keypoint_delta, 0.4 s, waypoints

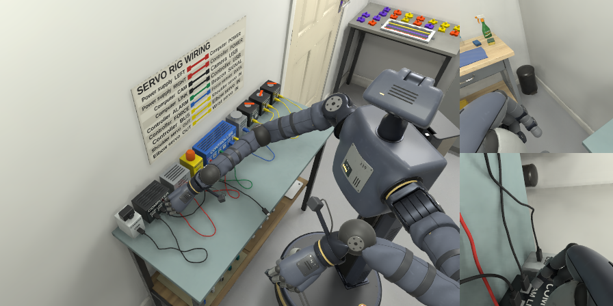R -225 1095 743, -60 73 33, -46 2 -89, 14, tips 16 27 124, 15 67 126, 7 44 66, -10 41 59, -22 40 53. L 111 790 362, -32 88 34, 76 3 65, 9, tips 16 -30 124, 15 -64 125, 6 -43 74, -10 -40 66, -22 -39 59. Base. Camera 1172, 0 73 68, 100 0 0

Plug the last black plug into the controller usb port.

R592493537421440433442426437t500500499i500499500m500498506r500500505l501499505 L500500500t500500500i500500500m500500500r500500500l500500500 B500500500
